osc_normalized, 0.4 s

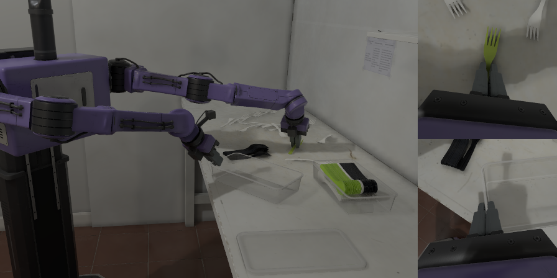R 475 287 905, 15 68 -71, 99 -7 14, 5. L 554 698 869, -9 46 -88, 98 19 0, 8. Camera 1124 -630 1362, -57 76 -32, 80 60 2

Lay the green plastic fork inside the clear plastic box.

[0.000, 0.000, 0.000, 0.000, 0.000, 0.000, 0.87, 0.003, -0.002, 0.244, 0.000, 0.000, 0.000, 0.86]
